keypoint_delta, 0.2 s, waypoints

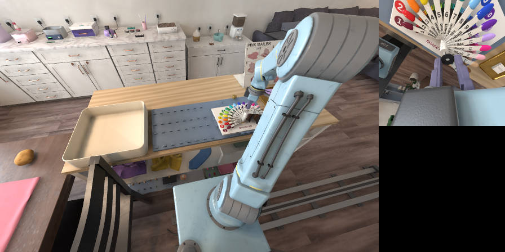R 304 457 494, 0 100 0, 44 0 90, 23. Camera 608, 0 78 62, 100 0 0

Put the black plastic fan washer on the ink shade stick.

R504500489512500520489500482
